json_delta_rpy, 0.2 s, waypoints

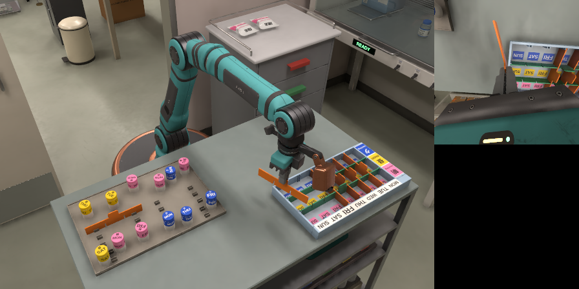R 830 -67 1000, -4 -1 -100, -19 98 -1, 2. Base. Camera 1380 -734 1869, -60 46 -65, 62 79 -2

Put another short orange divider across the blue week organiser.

{"arm": {"position": {"x": 31.6, "y": 60.0, "z": -1.9}, "rotation": {"roll": 0.5, "pitch": 0.2, "yaw": -9.7}, "grip": 0.00}}
